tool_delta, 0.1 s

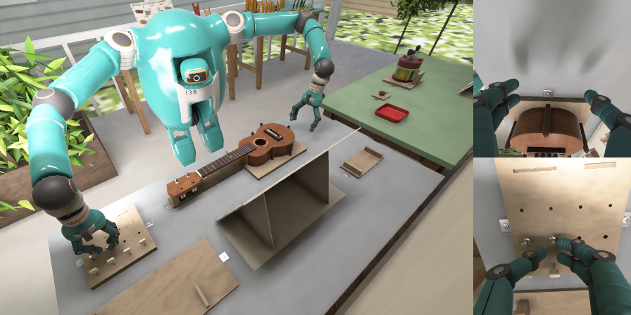R -386 598 297, 0 100 0, 80 0 60, 12, tips 0 -15 145, 12 15 147, -12 14 146. L 276 589 851, -24 96 -16, 58 1 -81, 89, tips 0 54 145, 12 -53 147, -12 -53 147. Base. Camera 646, -2 68 73, 100 3 0

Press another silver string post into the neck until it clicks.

R499501511t500501500i500500500m500500500 L500500500500500500499t500500500i500500500m500500500 B500500500
